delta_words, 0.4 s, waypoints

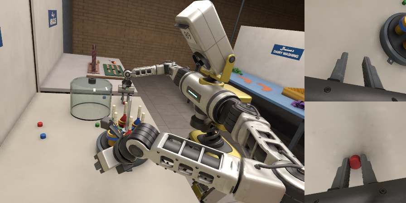R -108 557 1238, 2 100 -9, -99 0 -15, 22. L -78 400 439, -46 77 44, 69 0 72, 30. Base. Camera 571, 6 39 92, 99 -16 0

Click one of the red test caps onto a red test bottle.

R up 34 near 7 cw 4 close 22 L tipaway 0 B500500500
